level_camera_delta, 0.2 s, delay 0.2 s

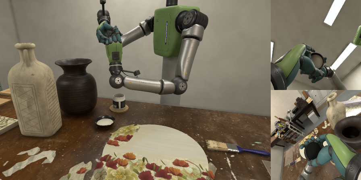R -110 51 882, 73 43 -53, -68 36 -64, 66, tips 15 0 125, 24 81 125, 6 80 125, -10 41 56, -22 41 51. L -96 48 884, -17 -55 81, -9 83 55, 59, tips 15 4 125, 15 -98 126, 6 -44 66, -10 -43 58, -22 -41 52. Camera 452, 0 35 94, 100 -1 0

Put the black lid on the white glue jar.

R500500500500500500486t502533499i498483497m500485496r500501499l500501499 L509507493501500499504t500503500i500498499m500500507r500502507l501502507
